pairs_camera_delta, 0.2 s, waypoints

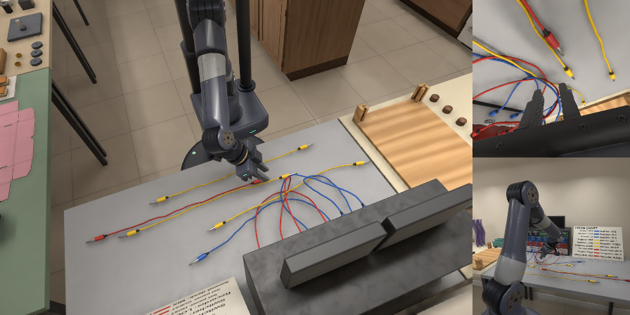R 91 52 929, 63 45 63, 0 -82 58, 26. Base. Camera 886, -6 -58 -82

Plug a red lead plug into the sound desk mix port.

position x=-24 y=+2 z=+25 rotation rx=-0.3 ry=-5.6 rz=-7.1 | base forward=+0 left=+0 turn_left=+0.0
